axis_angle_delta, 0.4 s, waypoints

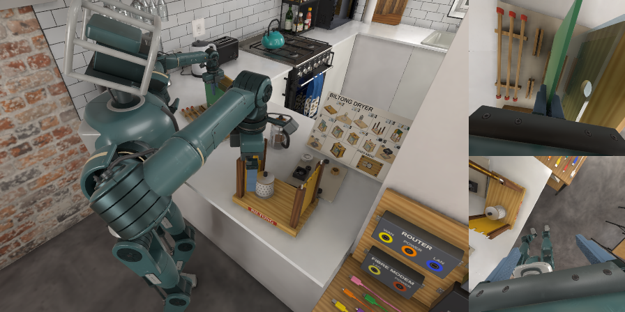R 357 -207 439, 0 0 -100, 0 -100 0, 110. L 247 719 159, 3 2 -100, 86 51 4, 5. Base. Camera 305 -701 899, 3 76 -65, 100 -4 0

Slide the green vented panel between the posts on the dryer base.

right position: 0.0 0.0 0.0
left position: 0.1 -0.3 3.0; rotation: -0.71 0.69 -0.15 0.1; gripper: 0.0
base: 0.0 0.0 0.0
